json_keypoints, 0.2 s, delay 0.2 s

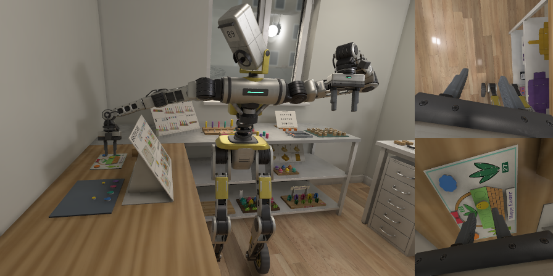R -54 -727 42, 21 2 -98, -12 99 0, 32. L 346 269 384, 34 -6 -94, -17 -99 0, 60. Base. Camera 1126 -290 495, -95 7 -29, 7 100 4
{"right": {"points": [-79.4, -729.7, 159.5, -50.8, -752.8, 42.4, -56.9, -701.5, 42.2]}, "left": {"points": [305.6, 276.0, 496.3, 339.2, 229.5, 383.6, 352.9, 307.9, 383.4]}, "base": [0.0, 0.0, 0.000]}

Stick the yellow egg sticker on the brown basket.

{"right": {"points": [-79.3, -729.7, 155.9, -52.2, -740.4, 38.7, -55.4, -713.9, 38.6]}, "left": {"points": [305.6, 276.0, 496.3, 339.2, 229.5, 383.7, 352.9, 307.8, 383.5]}}
